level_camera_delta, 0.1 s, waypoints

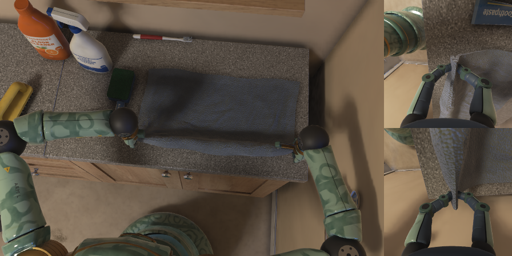R 268 988 221, 0 100 3, 9 -3 100, 0, tips 0 4 94, 0 14 95. L -161 989 257, 0 100 0, 8 0 100, 0, tips 0 15 95, 0 4 95. Camera 1062, -1 96 29, 100 1 0

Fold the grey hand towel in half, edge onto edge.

R477406494496499500500t500524474i500462465 L477406493500500500500t500470478i500532453
